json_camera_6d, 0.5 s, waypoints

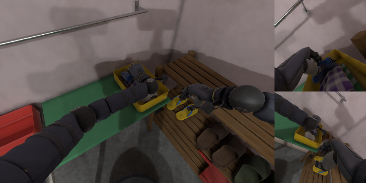R 210 50 538, -13 56 82, -37 -79 48, 33, tips 15 23 124, 21 71 125, 4 71 125, -12 72 122, -28 74 110. L -11 -115 759, -28 6 96, 29 96 2, 6, tips 15 -39 123, 21 -59 125, 4 -59 125, -13 -54 122, -27 -56 109. Base. Head 0 50. Camera 1417, 0 -64 -76
{"right": {"position": [0.210, 0.050, 0.538], "rotation": [-0.918, 0.243, -0.314, -0.375, -0.790, 0.484], "gripper": 0.033, "thumb": [0.015, 0.023, 0.124], "index": [0.021, 0.071, 0.125], "middle": [0.004, 0.071, 0.125], "ring": [-0.012, 0.072, 0.122], "little": [-0.028, 0.074, 0.110]}, "left": {"position": [-0.011, -0.115, 0.759], "rotation": [0.913, -0.286, 0.290, 0.291, 0.956, 0.025], "gripper": 0.006, "thumb": [0.015, -0.039, 0.123], "index": [0.021, -0.059, 0.125], "middle": [0.004, -0.059, 0.125], "ring": [-0.013, -0.054, 0.122], "little": [-0.027, -0.056, 0.109]}, "base": [0.000, 0.000, 0.000], "head": [0.000, 0.871]}

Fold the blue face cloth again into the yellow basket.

{"right": {"position": [0.210, 0.050, 0.538], "rotation": [-0.918, 0.243, -0.314, -0.375, -0.790, 0.484], "gripper": 0.033, "thumb": [0.015, 0.023, 0.124], "index": [0.021, 0.071, 0.125], "middle": [0.004, 0.071, 0.125], "ring": [-0.012, 0.073, 0.122], "little": [-0.028, 0.074, 0.110]}, "left": {"position": [-0.003, -0.101, 0.754], "rotation": [0.913, -0.284, 0.293, 0.298, 0.955, -0.004], "gripper": 0.000, "thumb": [0.017, -0.050, 0.119], "index": [0.021, -0.052, 0.123], "middle": [0.004, -0.055, 0.123], "ring": [-0.013, -0.054, 0.122], "little": [-0.027, -0.057, 0.109]}, "base": [0.000, 0.000, 0.000], "head": [0.000, 0.871]}
